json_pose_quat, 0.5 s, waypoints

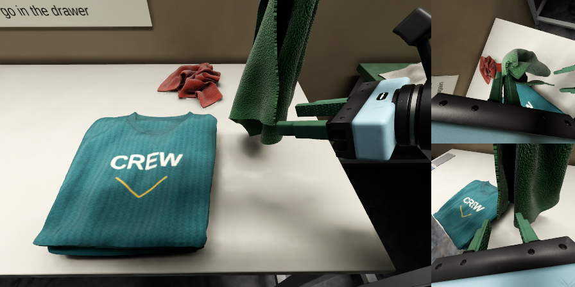R 458 -122 1008, 57 63 -53, 73 -68 -1, 49. L 555 -84 1207, 62 -12 -78, -78 -22 -58, 5. Base. Head 0 48. Camera 222 0 1213, 67 0 -74, 0 -100 0
{"right": {"position": [0.458, -0.122, 1.008], "rotation": [0.200, -0.803, -0.347, -0.442], "gripper": 0.049}, "left": {"position": [0.555, -0.084, 1.207], "rotation": [0.161, -0.724, 0.604, -0.291], "gripper": 0.005}, "base": [0.000, 0.000, 0.000], "head": [0.000, 0.837]}

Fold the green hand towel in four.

{"right": {"position": [0.473, -0.102, 0.998], "rotation": [0.200, -0.803, -0.347, -0.441]}, "left": {"rotation": [0.161, -0.724, 0.603, -0.292], "gripper": 0.000}}
